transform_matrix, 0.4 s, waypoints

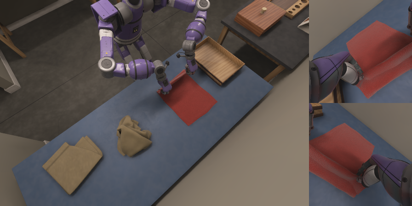R 518 -121 89, -27 0 -96, 96 0 -27, 0, tips 17 45 122, 24 59 126, 5 56 125, -13 52 122. L 520 100 90, -27 0 -96, -96 1 27, 0, tips 15 -46 121, 18 -60 125, 3 -55 123, -12 -53 122. Base. Camera 884 -484 1059, -31 23 -92, 64 77 -3
right matrix: -0.002 0.963 -0.271 0.518 1.000 0.002 0.000 -0.121 0.000 -0.271 -0.963 0.089; gripper: 0.000; thumb: 0.017 0.045 0.122; index: 0.024 0.059 0.126; middle: 0.005 0.056 0.125; ring: -0.013 0.052 0.122
left matrix: -0.005 -0.962 -0.272 0.520 -1.000 0.005 -0.001 0.100 0.002 0.272 -0.962 0.090; gripper: 0.000; thumb: 0.015 -0.046 0.121; index: 0.018 -0.060 0.125; middle: 0.003 -0.055 0.123; ring: -0.012 -0.053 0.122
base: 0.000 0.000 0.000

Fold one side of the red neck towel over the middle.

right matrix: -0.001 0.939 -0.344 0.548 1.000 0.001 -0.002 -0.121 -0.002 -0.344 -0.939 0.074; thumb: 0.020 0.076 0.104; index: 0.019 0.035 0.115; middle: 0.004 0.048 0.120
left matrix: -0.006 -0.940 -0.341 0.551 -1.000 0.006 0.000 0.102 0.003 0.341 -0.940 0.074; thumb: 0.020 -0.074 0.105; index: 0.020 -0.037 0.115; middle: 0.005 -0.048 0.120; ring: -0.012 -0.054 0.122
